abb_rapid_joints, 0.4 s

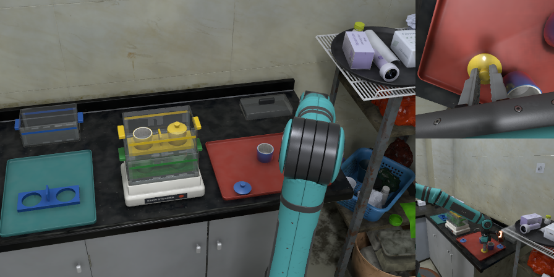R joints 4 2 119 0 59 21, 619 -36 763, 0 0 -100, 43 90 0, 16. Base. Camera -653 77 1893, 75 12 -65, 18 -98 2
MoveAbsJ [3.8,1.7,119.3,0.3,59.0,21.4], vmax, fine, tool0;
g_MoveTo 16.1;
Set_base [0.0,0.0,0.0];

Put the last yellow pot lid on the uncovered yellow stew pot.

MoveAbsJ [1.0,-2.4,114.9,0.2,67.4,24.2], vmax, fine, tool0;
g_MoveTo 0.1;
Set_base [-0.1,-0.2,0.0];
